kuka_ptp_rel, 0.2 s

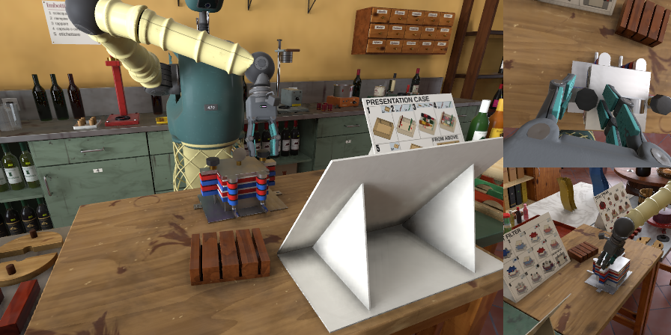R joints 116 17 67 103 90 70 88, 745 90 148, 35 -3 -94, -6 -100 1, 50. Torso joints 616. Base. Camera 1468 -117 388, -91 22 -36, 23 97 0

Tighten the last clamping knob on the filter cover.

PTP_REL {A1 -1.78, A2 0.22, A3 1.78, A4 -3.74, A5 7.55, A6 2.16, A7 -5.86}
